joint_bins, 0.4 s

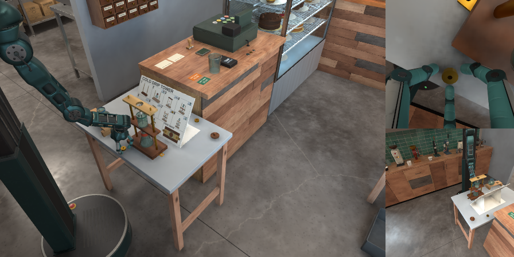R joints -12 12 48 37 -80 54, 345 126 16, 0 1 -100, 58 -82 -1, 46, tips 0 -31 153, 26 15 152, -27 16 153. Torso joints 821. Base. Camera 423 -1113 1181, 20 72 -66, 96 -29 -3

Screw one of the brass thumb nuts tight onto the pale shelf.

128 127 129 128 128 128 54 128 133 128 124 126 128 133 125 128 128 128 128 128
